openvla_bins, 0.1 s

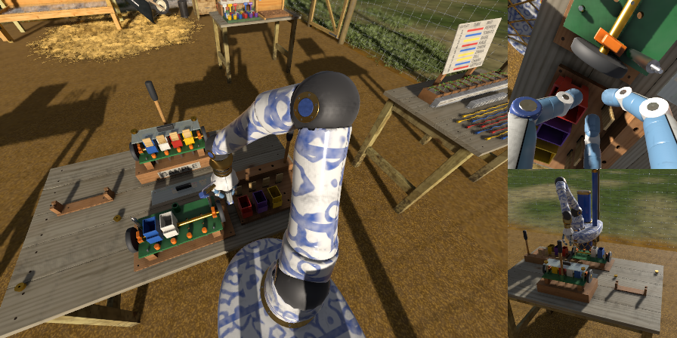R -99 101 740, 0 64 76, -35 -72 60, 26, tips 0 -21 147, 18 10 147, -18 11 147. Base. Camera 784, 0 -64 -77

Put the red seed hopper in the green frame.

137 126 136 128 128 128 46 128 128 128 128 128 128 128 128 128 128 128 128
